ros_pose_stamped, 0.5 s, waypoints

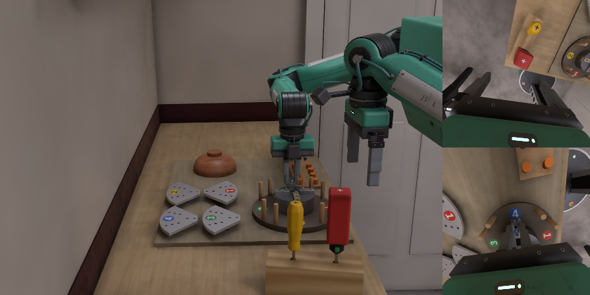R 480 -2 84, -1 -1 -100, -100 6 0, 16. L 430 417 277, 0 0 -100, 0 -100 0, 110. Base. Camera 743 1322 635, -5 -95 -32, -100 6 -2
right_pose: {position: {x: 0.4797, y: -0.0023, z: 0.0837}, orientation: {x: 0.687, y: -0.727, z: 0.001, w: 0.005}}
right_gripper: {position: 0.0157}
left_pose: {position: {x: 0.4298, y: 0.4174, z: 0.2767}, orientation: {x: 1.000, y: 0.000, z: -0.001, w: 0.001}}
left_gripper: {position: 0.1100}
base: {forward: 0.0000, left: 0.0000, turn_left: 0.000}

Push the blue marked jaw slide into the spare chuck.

right_pose: {position: {x: 0.4816, y: 0.0267, z: 0.0855}, orientation: {x: 0.684, y: -0.730, z: 0.000, w: 0.002}}
right_gripper: {position: 0.0000}
left_pose: {position: {x: 0.4297, y: 0.4174, z: 0.2762}, orientation: {x: 1.000, y: 0.000, z: -0.001, w: 0.001}}
base: {forward: 0.0000, left: -0.0002, turn_left: 0.000}
